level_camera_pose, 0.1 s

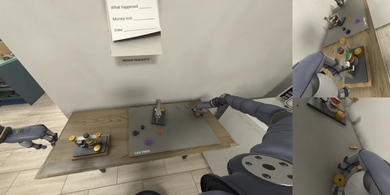R 405 603 504, 0 100 0, -86 0 51, 21, tips 15 28 124, 24 63 126, 6 64 125, -10 40 59, -21 39 53. L -460 465 205, 6 100 3, -85 7 -53, 18, tips 15 -30 124, 24 -63 126, 6 -63 125, -10 -40 66, -21 -39 60. Base. Camera 1509, 0 65 76, 100 0 0
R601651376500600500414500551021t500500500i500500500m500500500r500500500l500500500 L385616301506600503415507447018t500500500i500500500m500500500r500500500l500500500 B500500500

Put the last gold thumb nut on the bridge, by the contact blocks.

R592646375500600499404500529006t501511497i499494499m500495498r500501498l500501499 Lm500499500
